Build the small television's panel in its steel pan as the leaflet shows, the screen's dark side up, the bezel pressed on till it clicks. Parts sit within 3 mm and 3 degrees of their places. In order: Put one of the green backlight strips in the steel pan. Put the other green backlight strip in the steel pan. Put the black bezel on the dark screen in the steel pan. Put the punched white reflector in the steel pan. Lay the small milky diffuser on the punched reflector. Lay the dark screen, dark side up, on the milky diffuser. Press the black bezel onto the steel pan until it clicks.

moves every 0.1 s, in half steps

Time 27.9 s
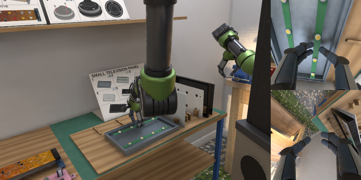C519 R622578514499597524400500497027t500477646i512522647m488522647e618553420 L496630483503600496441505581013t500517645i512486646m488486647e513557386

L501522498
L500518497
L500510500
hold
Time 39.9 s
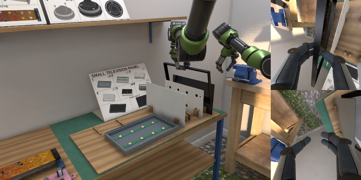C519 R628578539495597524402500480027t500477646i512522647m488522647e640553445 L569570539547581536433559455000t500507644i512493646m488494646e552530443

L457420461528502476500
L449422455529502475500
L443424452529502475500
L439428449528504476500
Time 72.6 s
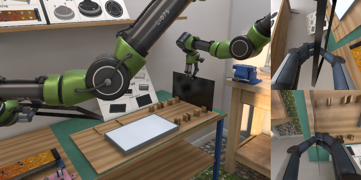C519 R583588548500600500417500444000t500494644i512507646m488507645e617536466 L411566412527525593493597476000t500508644i512494646m488494646e483533371

R497432495499504504500
R488440490497510513500
R473460483495518522500
R457478474493524530500
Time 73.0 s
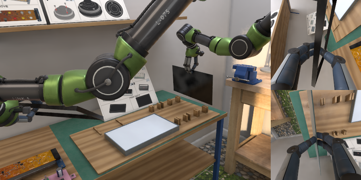C519 R580579546491600498414492450000t500495643i512507646m488507645e617535467 L411566412527525593493597476000t500508644i512494646m488494646e483533371

R441488464490528534500
R431492458492530535500
R425494453492530535500
R423498449493532536500
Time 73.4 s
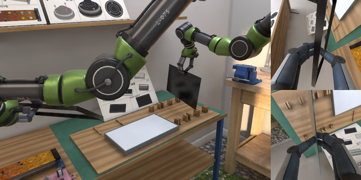C519 R567578539471596497410472466000t500495643i512507646m488507645e616536465 L411566412527525593493597476000t500508644i512494646m488494646e483533371

R421498444493532536500
R420502440495534535500
R418502439494534532500
R417506433496536530500t500526484i500475486m500476487
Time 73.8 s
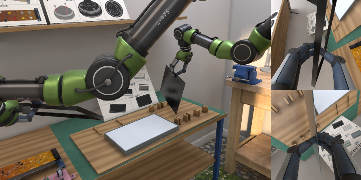C519 R551579529453588503413453486000t500495643i512507646m488507646e616539460 L411566412527525593493597476000t500508644i512494646m488494646e483533371

R419506429498538527500
R418508423499540526500
R419508419501542524500
R422510416502542523500
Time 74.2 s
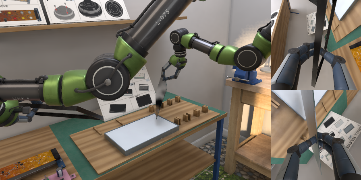C519 R536581517442580516420441507000t500495643i512507646m488507646e615544451 L411566412527525593493597476000t500508644i512494646m488494646e483533371

R423510415502542520500
R424508416503542521500
R424508416503542521500
R427506416506542521500
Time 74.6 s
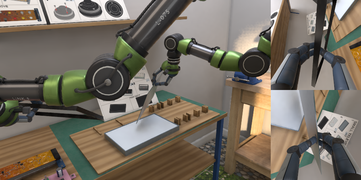C519 R522582502440573533431432525000t500495643i512507646m488507646e614547442 L411566412527525593493597476000t500508644i512494646m488494646e483533371

R430508412506542521500
R435510409508542522500
R443514406509540523500
R452518405512538523500
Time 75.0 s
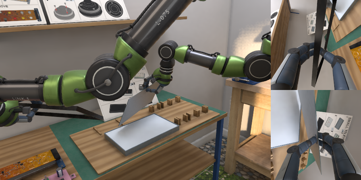C519 R511585487442563551448423536000t500495643i512507646m488507646e613549433 L411566412527525593493597476000t500508644i512494646m488494646e483533371

R461522410514538524500t500525485i500475485m500475485
R470526415515536526500
R482530428516532524500
R491530443515528523500
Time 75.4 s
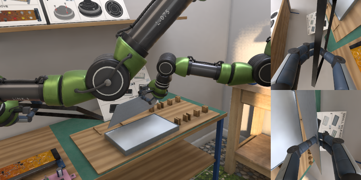C519 R505589474447550568467414538000t500495643i512507646m488507646e614550424 L411566412527525593493597476000t500508644i512494646m488494646e484533371

R498522465
hold
R502502494503502503500
R504498498502500501500
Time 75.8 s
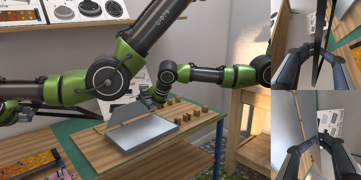C519 R505592471449546573474411537000t500495643i512507646m488507646e614551422 L411566412527525593493597476000t500508644i512494646m488494646e484533371

hold
R501498498
R498508499
R497518500500502500500t500524485i500474484
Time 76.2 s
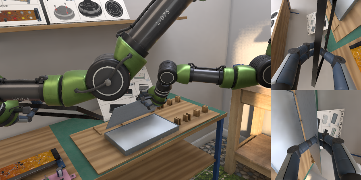C519 R505592471449546573474411537000t500495643i512507646m488507646e614551422 L411566412527525593493597476000t500508644i512494646m488494646e484533371

R497524500
R500526500
R501522498
R503514500
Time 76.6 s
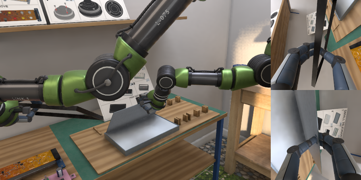C519 R504597471450546573474411538000t500495643i512507646m488507646e613550422 L411566412527525593493597476000t500508644i512494646m488494646e484533371

R503506500t500523486m500474484
hold
hold
hold
R510508488493500496500t500512494i500486493m500486493
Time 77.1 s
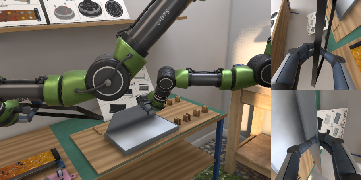C519 R504598471449546573474411538000t500495643i512507646m488507646e613550422 L411566412527525593493597476000t500508644i512494646m488494646e484533371

R516516477485500490500t500501500i500499500m500499500
R520524473480502486500t500499500i500501500m500501500
R519528477479500485500t500498500i500503500m500503500
R517530480479500485500t500497499i500503499m500504499
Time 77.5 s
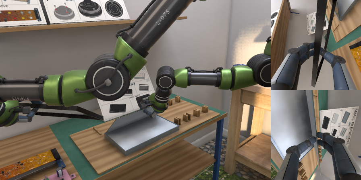C519 R507603467454558567467419548000t500492644i512509647m488510646e612550422 L411566412527525593493597476000t500508644i512494646m488494646e484533371

R514532483479500485500t500491500i500509499m500508499
R512536486479500485500t500479501i500516500m500516500
R512538489479500485500t500473501i500518501m500518501
R509542492478500486500t500475500
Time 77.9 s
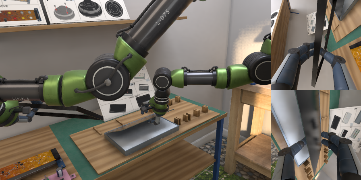C519 R509609465459569560461427556032t500474645i512522646m488522646e609548424 L411566412527525593493597476000t500508644i512494646m488494646e483533371

R507542495476500485500t500483499i500508500
R504544498477500484500t500491499
R501542498479500485500t500497500
R509542489485500490500t500502501
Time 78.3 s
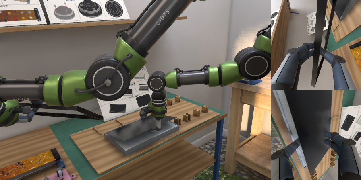C519 R509618464467580549454441566057t500456644i512530647m488530647e603544427 L411566412527525593493597476000t500508644i512494646m488494646e484533371

R515538479t500505501
R519530477t500508501
R518520479t500508501
R515510482t500508500
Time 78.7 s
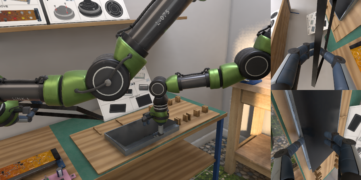C519 R512624460468582548453443567049t500463646i512530647m488530647e603544427 L411566412527525593493597476000t500508644i512494646m488494646e484533371

R514502483t500508500
R515498482t500506500
R517496480t500505500
R520490473
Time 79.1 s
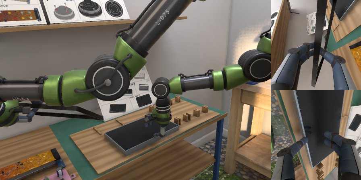C519 R513624458468582547453443567043t500470646i512530647m488530647e606546425 L411566412527525593493597476000t500508644i512494646m488494646e484533371

R524484468t500499500
R521486475
hold
hold
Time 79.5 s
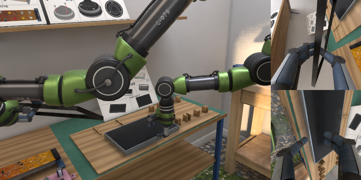C519 R516622454468582547453443567043t500469646i512530647m488530647e610549423 L411566412527525593493597476000t500508644i512494646m488494646e484533371

R501498498
hold
hold
hold
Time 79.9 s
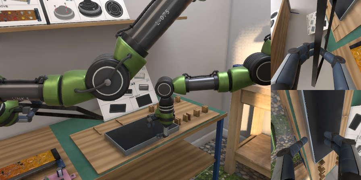C519 R516622454468582547453443567044t500469646i512530647m488530647e610549423 L411566412527525593493597476000t500508644i512494646m488494646e483533371

R516492524486498507500 L539504528498500499500
R532484553471494512500 L576510559498502496500
R554478576462490520500 L604518585497502495500
R570476585461490525500 L612516591495500493500
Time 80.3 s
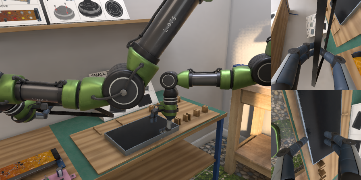C519 R520620460462585535455449573044t500469646i512530647m488530647e615551427 L420568420528526592494596474000t500508644i512494646m488494646e492541375

R589480587465490526500 L613516589495496493500
R600482586472492524500 L611518585494494495500
R607486584480496520500 L608522586493490496500
R610488584488498514500 L606524586491486498500
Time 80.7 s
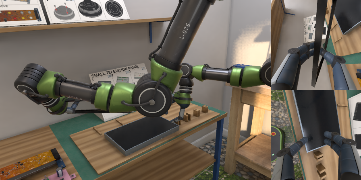C519 R538616477447583516458457580044t500469646i512530647m488530647e628554431 L441573438524531592499595469000t500508644i512494646m488494646e510551380

R612488578502500507500 L607526587490478499500
R614488567516502500500 L606528589487470503500
R612488534531506494500 L602526590485464503500
R603486505539510491500 L594524590483460504500
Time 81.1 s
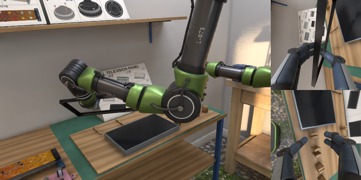C519 R555615487446581522459452577044t500469646i512530647m488530647e639557427 L456577452510538592503592462000t500508644i512494646m488494646e531557381

R584484481544514488500 L588520592484458507500
R567484473546514486500 L584522596484456507500
R560486469546512486500 L586524600485456508500
R557488469543510486500 L592530598489456509500
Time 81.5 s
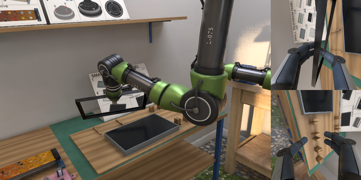C519 R570612484456575549460434564044t500469646i512530647m488530647e652558414 L472583471482548586512588453000t500508644i512494646m488494646e544558378

R542490478530508492500 L602534578500456513500i500524485
L609538547510458516500
R509496495 L611542507520460517500
R503498497 L610542475527466517500
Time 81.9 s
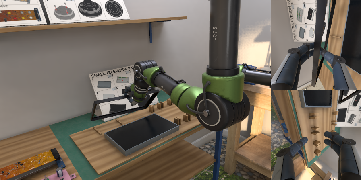C519 R574611482459570558460429558044t500469646i512530647m488530647e659558409 L490589479456541580514591461000t500508644i512494646m488494646e552558368

L602544444533474517500
L593544427534482515500
L580542421534488513500
L568540429532492511500
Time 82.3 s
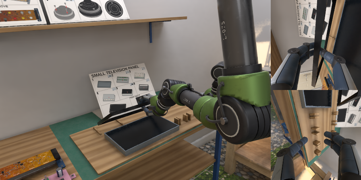C519 R574611482459570558460429558044t500469646i512530647m488530647e659558409 L505596468444521580509598481000t500508644i512494646m488494646e556553346

L552540444526496509500
L542538459522500508500
L525528477
hold
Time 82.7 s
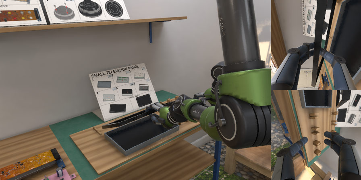C519 R574611482459571558460429558044t500469646i512530647m488530647e659558409 L512602461442509581505600492000t500508644i512494646m488494646e552550337

hold
L501498498
L501498498
L501498498502500501500
hold
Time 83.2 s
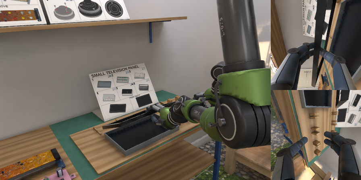C519 R574611482459571558460429558044t500469646i512530647m488530647e659558409 L512602461442509581505600492000t500508644i512494646m488494646e552550336

hold
R498500499
hold
hold
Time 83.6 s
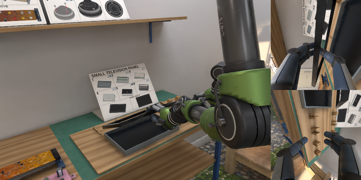C519 R574611482459571558460429558044t500469646i512530647m488530647e659558409 L512602461442509581505600493000t500508644i512494646m488494646e552550336

hold
L501510498
L501522498499498502500
L501530498
L501532498
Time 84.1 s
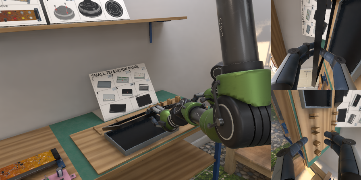C519 R574611482459571558460429558044t500469646i512530647m488530647e659558409 L512605461442509581504600492000t500508644i512494646m488494646e551550338

L500530500
L500528500
L501522498
L501516498
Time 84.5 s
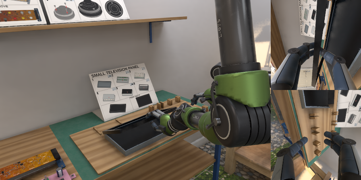C519 R573611482459571558460429558044t500469646i512530647m488530647e659558409 L512611461442509581504600492000t500508644i512494646m488494646e551551340

L501508498
hold
L501500498
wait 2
L508504491t500487494i500513494m500514493
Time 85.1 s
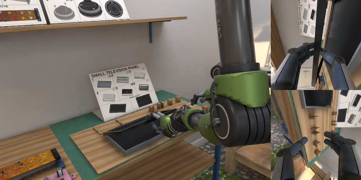C519 R573611482459571558460429558044t500469646i512530647m488530647e659558409 L512612461442509581504600492000t500508644i512494646m488494646e551551340

L513510482t500500499i500501500m500501500
L518526476496500499500t500502500i500499500m500499500
L517540473490500494500t500502500i500497500m500497500
L516546474482500487500t500502500i500496500m500496500
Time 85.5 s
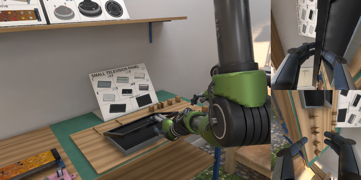C519 R573611482459571558460429558044t500469646i512530647m488530647e659558409 L514615458442510581504599491002t500512645i512493646m488493646e549551339

L514544478477500484500t500506500i500491500m500490500
L511534483473500480500t500513499i500487500m500486500
L509524489471500481500t500514499
L506512492470500480500t500512499i500492500
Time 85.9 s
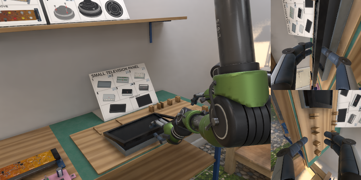C519 R573611482459571558460429558044t500469646i512530647m488530647e659558409 L516623455443527578514596477021t500521645i512483646m488483646e550551339

L505506494470500480500t500507499
L504504495470500477500t500505500
L504504498470500477500t500503500
L502504501468500476500t500498501
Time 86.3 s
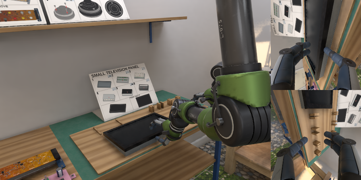C519 R574611482459571558460429558044t500469646i512530647m488530647e659558409 L517625454449549570527587459036t500531644i512477646m488478646e553552342

L500508503464500475500t500494501
L497510503462500474500t500494501
L496512507462500474500
L495512509464500475500t500498500
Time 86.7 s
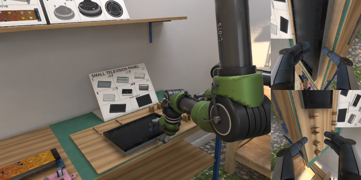C519 R574611482459571558460429558044t500469646i512530647m488530647e659558409 L517627454458571557539571441031t500525645i512477646m488477646e554555351

L494512510465500476500
L494512508470500480500
L495512506477500484500
L501508498485500490500
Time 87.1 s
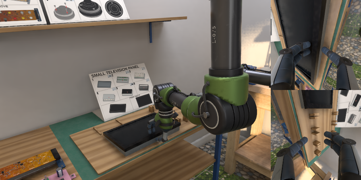C519 R573611482459571558460429558044t500469646i512530647m488530647e659558409 L516630455468585543547553430030t500525645i512477646m488477646e552558363

L506504490
L510500485
L513498482
L513496482
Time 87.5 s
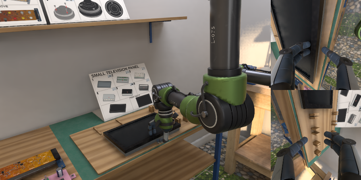C519 R574611482459571558460429558044t500469646i512530647m488530647e659558409 L517630454470587540548550428030t500525645i512477646m488477646e552558363

L513492482
L514476480
L515456479
L514440480
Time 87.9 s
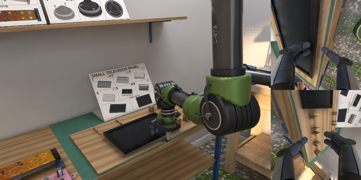C519 R573611482459571558460429558044t500469646i512530647m488530647e659558409 L519627450470587540548550428030t500525645i512477646m488477646e553557359

L511436483
L508454491
L505476494
hold
